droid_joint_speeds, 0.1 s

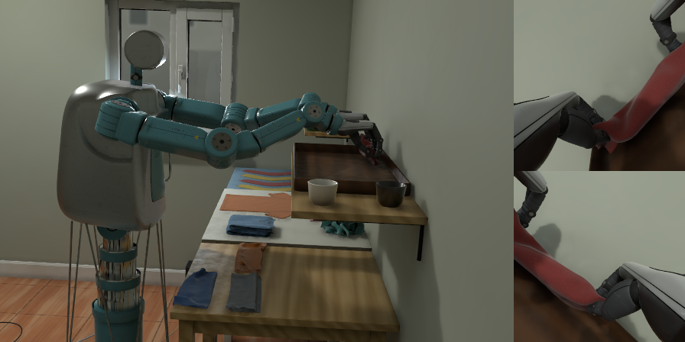R joints 80 5 -35 50 11 -49 27, 796 -126 396, 54 4 -84, 84 4 55, 0, tips 15 37 125, 21 49 125, 7 48 126. L joints 84 0 -42 42 12 -45 31, 799 79 396, 54 -4 -84, -84 7 -55, 0, tips 15 -38 125, 22 -50 126, 3 -48 124. Torso joints 325. Base. Camera 524 -1958 710, -4 98 -21, 100 5 4

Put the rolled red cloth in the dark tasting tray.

[0.02, -0.03, -0.03, -0.12, 0.00, 0.02, -0.06, 1.00, 0.000, 0.000, 0.000, 0.000, 0.000, 0.000, 0.000, 0.000, 0.000, 0.03, -0.05, 0.01, -0.15, 0.03, 0.05, -0.04, 1.00, 0.000, 0.000, 0.000, 0.000, 0.000, 0.000, 0.000, 0.000, 0.000, 0.000, 0.000, 0.000, 0.00]
